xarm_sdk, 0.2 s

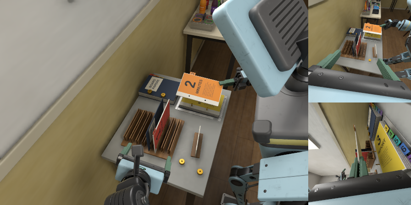R 290 -336 118, 86 51 -1, 8 -16 -98, 3. L 437 249 333, 16 -83 -54, -98 -6 -20, 110. Base. Camera 282 510 900, 28 -60 -75, -93 -36 -6
right.set_servo_cartesian([289.8, -336.1, 118.4, -90.7, -10.2, -59.4])
right.set_gripper_position(26)
left.set_servo_cartesian([436.7, 249.0, 333.0, -159.8, -55.1, -103.0])
left.set_gripper_position(850)
base.move(0.0, 0.0, 0.0)

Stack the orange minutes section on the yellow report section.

right.set_servo_cartesian([272.5, -344.3, 88.9, -93.0, -6.8, -61.6])
right.set_gripper_position(0)
left.set_servo_cartesian([437.0, 248.8, 332.9, -159.8, -55.0, -103.0])
base.move(0.0, 0.2, 0.0)
